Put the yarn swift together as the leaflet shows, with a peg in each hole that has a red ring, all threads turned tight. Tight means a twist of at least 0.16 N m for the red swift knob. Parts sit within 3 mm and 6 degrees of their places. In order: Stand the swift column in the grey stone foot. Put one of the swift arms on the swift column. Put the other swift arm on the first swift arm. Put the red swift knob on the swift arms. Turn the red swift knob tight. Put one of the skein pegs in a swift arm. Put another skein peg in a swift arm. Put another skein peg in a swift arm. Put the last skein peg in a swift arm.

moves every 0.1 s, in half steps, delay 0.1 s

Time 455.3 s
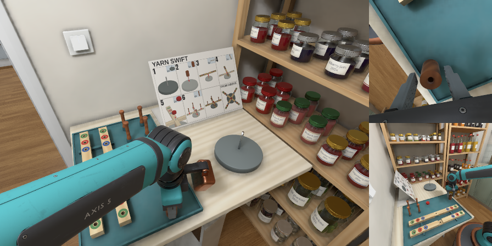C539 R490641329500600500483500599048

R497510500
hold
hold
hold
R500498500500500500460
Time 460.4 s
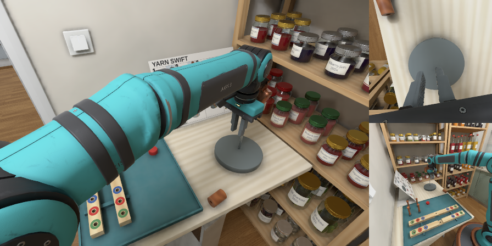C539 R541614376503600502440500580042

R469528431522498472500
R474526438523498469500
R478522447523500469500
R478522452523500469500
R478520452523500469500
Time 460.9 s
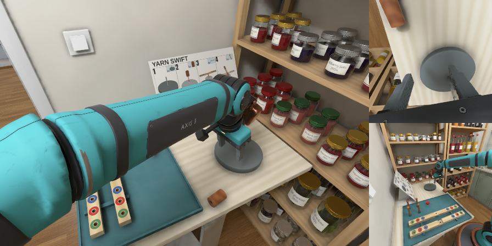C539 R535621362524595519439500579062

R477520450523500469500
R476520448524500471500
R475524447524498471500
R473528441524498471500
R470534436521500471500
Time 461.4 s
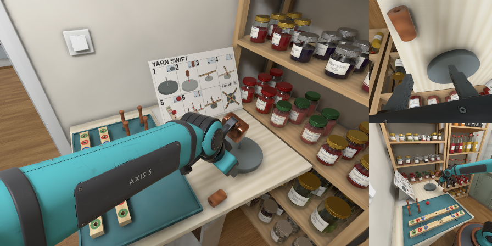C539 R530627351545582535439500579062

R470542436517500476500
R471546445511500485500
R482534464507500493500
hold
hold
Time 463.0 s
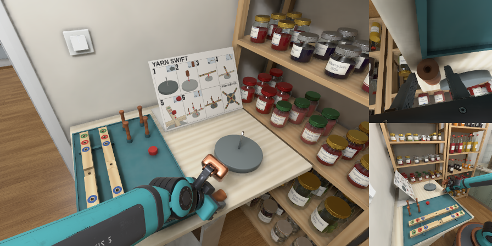C539 R525646339557571542441500581048

hold
hold
R499498498
R499498498500500500460
R499498498500500500460
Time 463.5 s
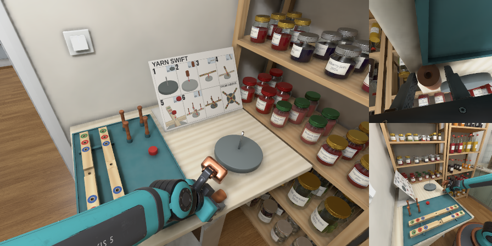C539 R524647339557571542441500581043

R499498498500500500460
R499498498500500500490
R499498498500500500490
R497498500500500500490
hold
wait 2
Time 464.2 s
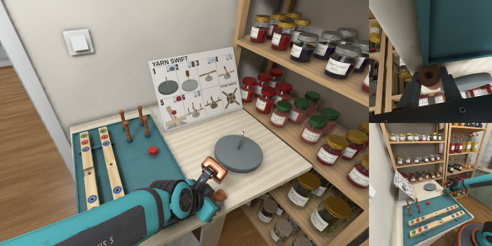C539 R524647339557571542441500581033

R500498500
hold
hold
hold
R500472503500494500500
R501446509498488501500
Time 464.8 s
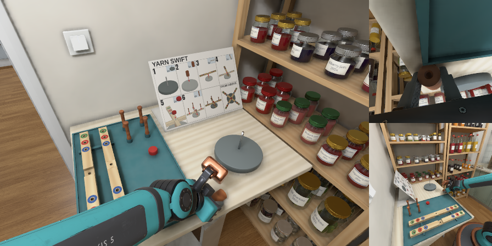C539 R525646339556571542440500580033

R504428517495480503500
R507430527491474509500
R509436533489470512500
R509440533486468515500
R507444531484468516500
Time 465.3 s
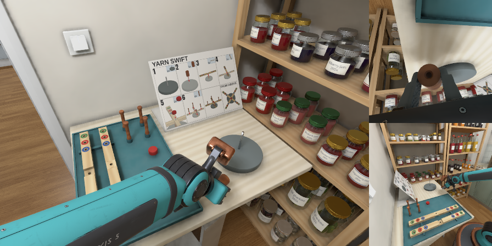C539 R526632345542578547426500567033

R506448530482470515500
R508454529479472515500
R507456527479474515500
R507460524476474514500
R506460523476474514500
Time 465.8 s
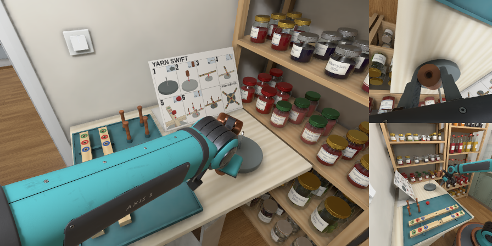C539 R528621351523589540413500549033

R508462521475476513500
R509464520474476511500
R509464520474476511500
R509466520471476511500
R509466520471476511500
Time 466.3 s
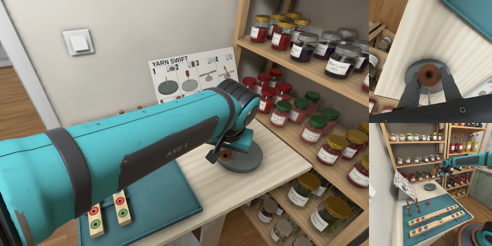C539 R531614357508597524405500531033

R511466519471476508500
R511466519471478508500
R511466519470478506500
R511466519469478505500
R513466518471476503500
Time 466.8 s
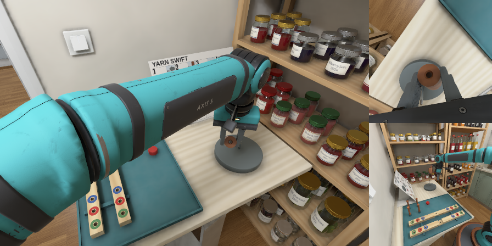C539 R533607361500600501401500513033

R514466520470476502500
R515468521471476501500
R515470521470478499500
R516468523470478499500
R518468522470476499500
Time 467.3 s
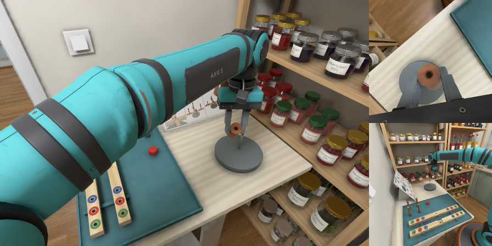C539 R537600367501598478400500495033

R520468525471476496500
R521470527471476496500
R522472528471476493500
R523476533471476493500
R524478534473474492500
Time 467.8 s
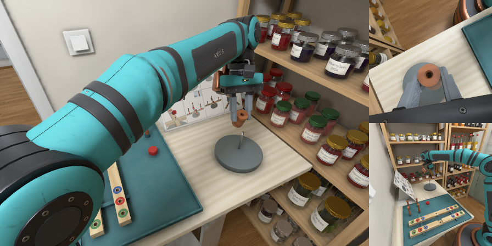C539 R542594373511590458403500476033

R526484538473474492500
R529492541474474491500
R528508539475474488500
R526524538478472489500
R523544530479470488500
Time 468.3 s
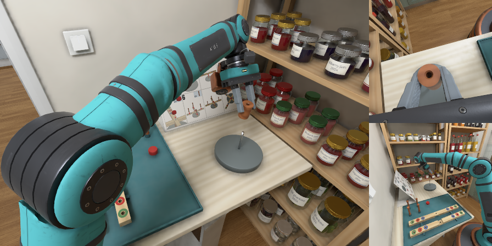C539 R549594383527579444410500456033

R521558522482468488500
R513566515486468490500
R509566509493470493500
R502548503498478497500
R500524500
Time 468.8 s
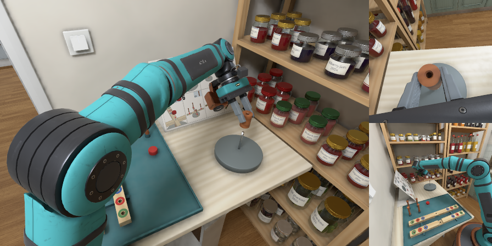C539 R552608387545570445422500437033

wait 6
R498496497
hold
hold
hold
R499504498
R500510500
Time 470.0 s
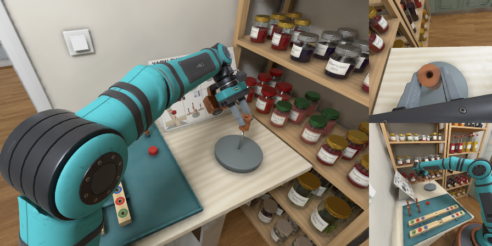C539 R552609387545571446423500436033

R500516500
R499516498
R498516497
R498516497
R499526498
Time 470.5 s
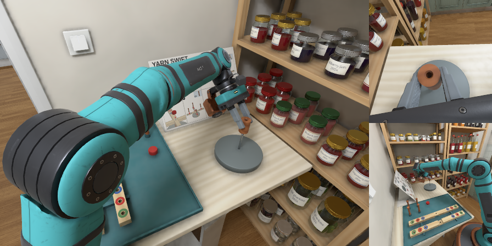C539 R552613387545571446423500436033

R499536498
R499550498
R499560498
R499564498
R499560498
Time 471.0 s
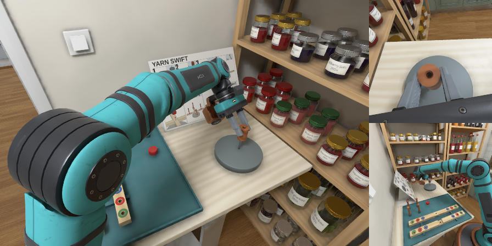C539 R552624387546571446423500436033

R498546497
R496534498
R496522498
R499514498
hold
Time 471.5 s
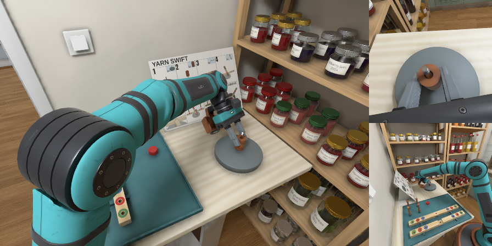C539 R552634387545571446423500436033

hold
hold
R499496498500500500517
R499492498
R499470498
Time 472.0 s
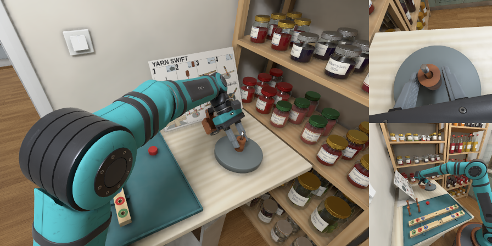C539 R552634387545571446423500436050

R499440498
R498406497
R492388496500500500504
R469398490500502500500
R438424485
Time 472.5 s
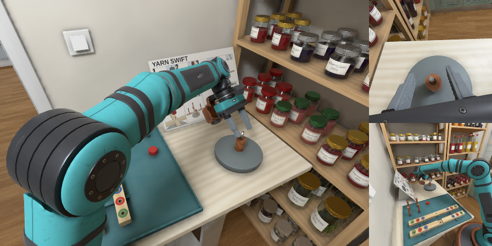C539 R551616387545571446423500436054

R405460476504506502500
R384488471508506504500
R373506469511508509500
R368514468514508512500
R367518471518508515500
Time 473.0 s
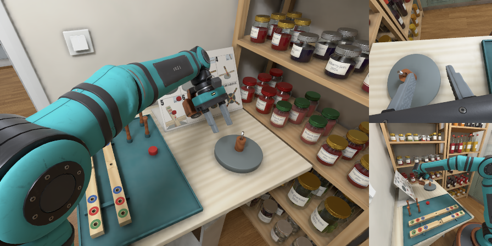C539 R526612381540576448421500439054

R367520471521508517500
R367520471524508517500
R367522471525508519500
R367522471525510519500
R367524474527510520500
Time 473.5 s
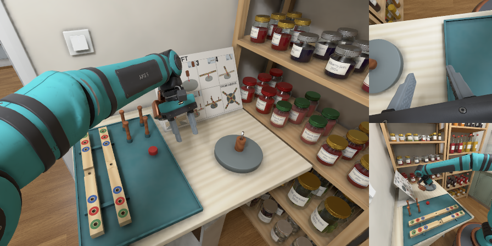C539 R496617375527588461417501444054

R367524474528510519500
R367524474528508519500
R367524474530508518500
R368524476530508518500
R367524474527510518500
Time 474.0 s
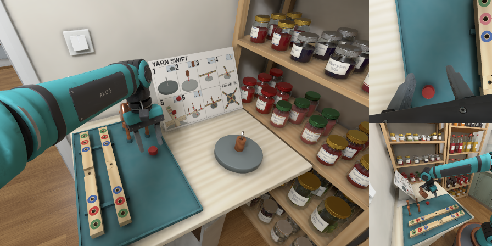C539 R467623369513597480414501449054

R368524473526508516500
R370526474522508514500
R371528473521508512500
R371530473517508510500
R376532473514508510500
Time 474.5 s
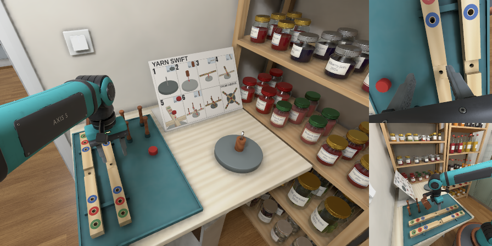C539 R438630363503600496411501455054

R390534475509506506500
R412532479506504505500
R445522487
hold
hold
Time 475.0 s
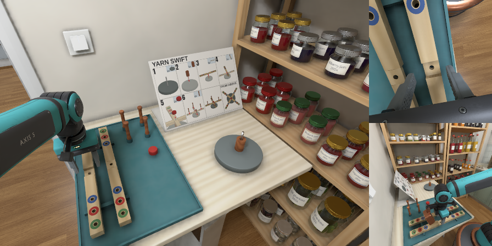C539 R421636360500600500410500457054

hold
hold
hold
R498510497
R499520496500502500492
R499530496
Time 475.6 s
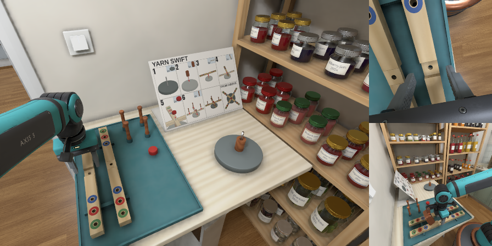C539 R421637360500600500410500457054

R499530496
R498526497
R499520498
R499512498
R499508498
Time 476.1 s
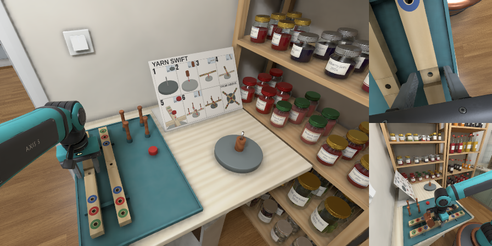C539 R421643359500600500409499458046

hold
hold
hold
R499498498500500500460
R499498498500500500460
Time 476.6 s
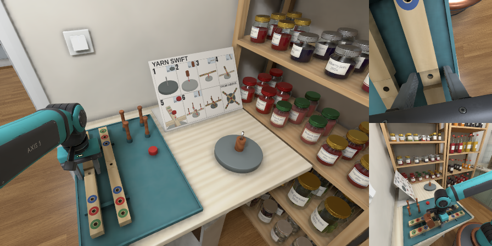C539 R421644359500600500409499458045

R500498497502500499466
hold
hold
hold
hold
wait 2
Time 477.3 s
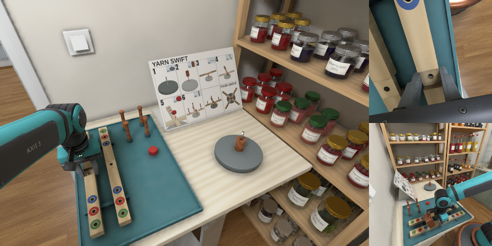C539 R421644359500600500409500458032

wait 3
R502468499
R510436500
R536408506500500500500
R562404512
R589414518
R604428522
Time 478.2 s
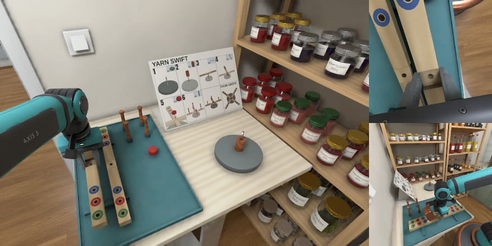C539 R428629361499600500409499458032

R614442523
R619452524
R623462526500506497500
R626468526500514497500
R626472526499522498500
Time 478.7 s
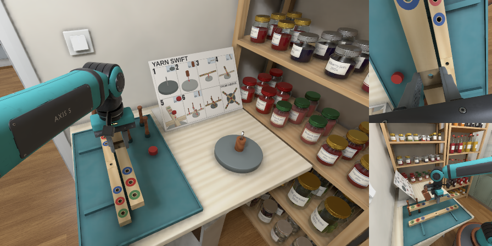C539 R455618367499600500408499460032

R628476525499526498500
R628480525499528498500
R629484527500530497500
R629486527500530497500
R629490527500532497500
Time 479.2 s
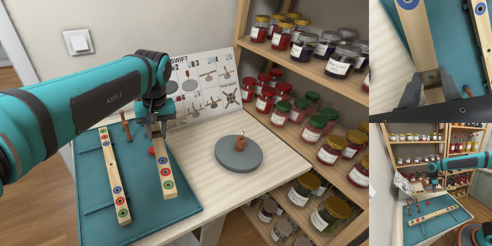C539 R484613373499600500402499480032

R629492527500532497500
R629494527500532497500
R627496528499532498500
R627498528499532498500
R629500527499532498500
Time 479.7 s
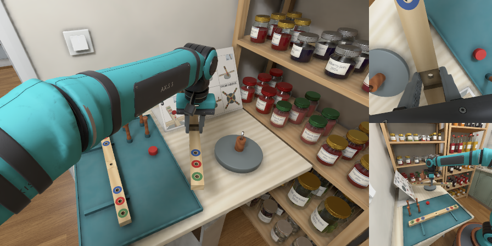C539 R513612380499600500400499505032

R629502527502530499500
R629506527502530499500
R623510526502528499500
R609516523499524498500
R589518518499518498500
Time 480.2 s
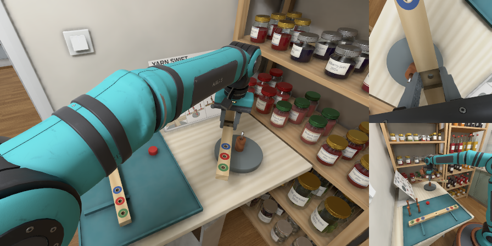C539 R542614386499600500404499528032

R554514511
hold
hold
hold
hold
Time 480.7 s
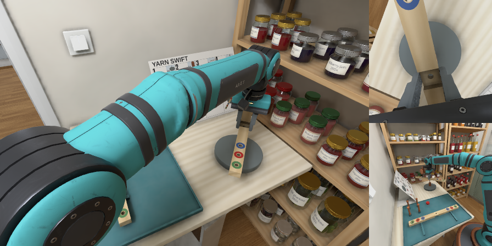C539 R551616388500600500406500534032

R502504499
R502510499
R500514497
R499512498
R499508498
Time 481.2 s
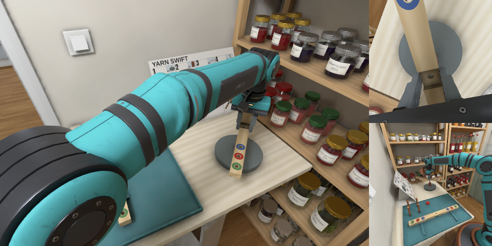C539 R552619388500600500406500534032

R499508498
R498512497
R499518498
R499526498
R499526498
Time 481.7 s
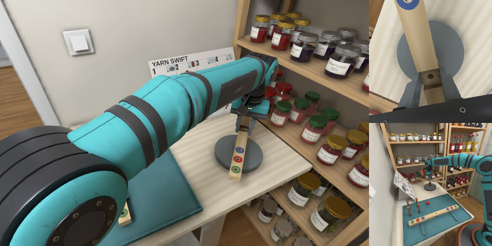C539 R552622388500600499406500534032

R499526498502502499500
R499522498
R499514498
R499508498
R499502498
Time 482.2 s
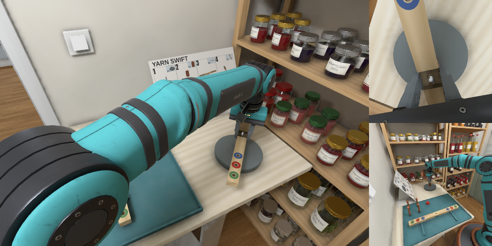C539 R552628388500600500406500535032

hold
hold
R499498498500500500516
R499494498
R499472498
R493442497500498500506
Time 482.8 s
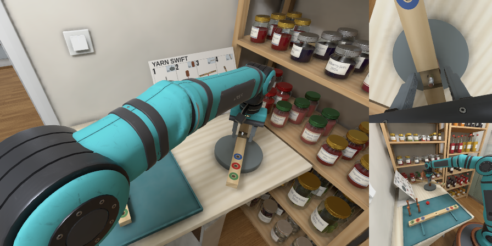C539 R552628388500600500406500535048

R475416496500494500500
R448408492500488500500
R413430488500484500500
R386456484500480500500
R371484483500478500500
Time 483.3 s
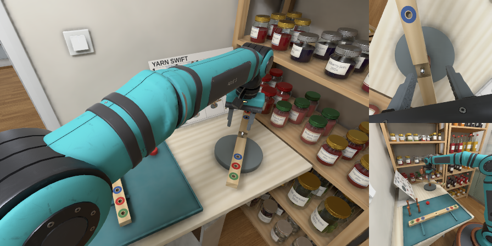C539 R541612387500600500404500527054

R366498484500476500500
R368506483500476500500
R368512483501476502500
R368516483501476502500
R368520483501474502500
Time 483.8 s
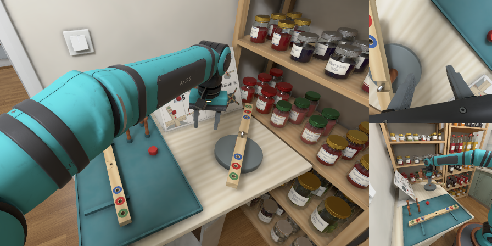C539 R512613384500600500400500509054

R371522483500474500500
R371526483501474502500
R371528483501474502500
R371530483501474502500
R371530483500474500500
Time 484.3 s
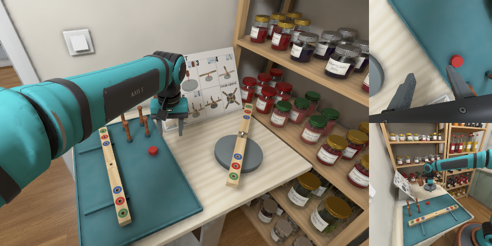C539 R482619380501600500401501488054

R371532483498474501500
R372534485500476503500
R372538485500476503500
R374540484501478502500
R376542484501478502500
